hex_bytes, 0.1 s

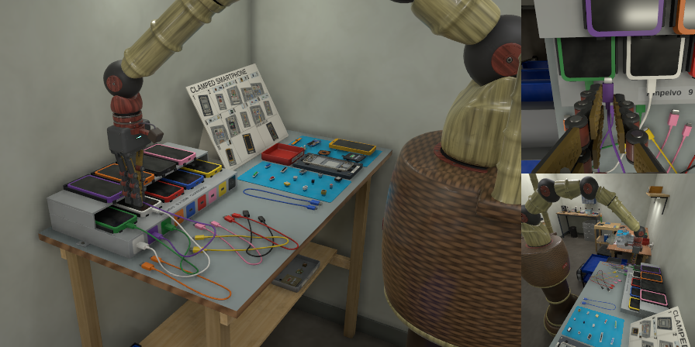R -290 537 1084, 1 100 0, 49 0 87, 11. Base. Camera 662, 0 40 91, 100 -1 0

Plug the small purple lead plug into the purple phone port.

87084181E800800800FFF800800800
